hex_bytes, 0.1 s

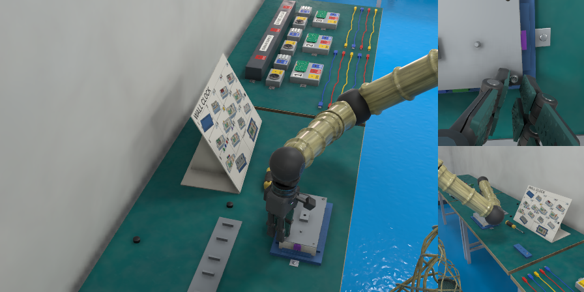R 165 1042 1065, -2 100 2, -61 1 -79, 16. Base. Camera 1105, 0 58 81, 100 0 0

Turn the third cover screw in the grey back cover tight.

8018288017FD80354DDC0800800800
